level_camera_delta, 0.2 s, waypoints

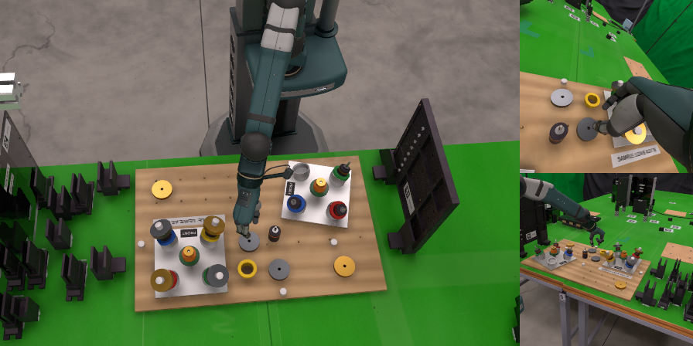R 51 1331 563, 17 98 -9, -44 -1 -90, 16, tips 15 25 124, 15 68 126, 6 43 74. Base. Camera 1448, 5 88 48, 100 -6 0

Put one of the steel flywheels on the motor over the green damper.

R499500499499500500564t501467500i505534499m498555551 B500500500
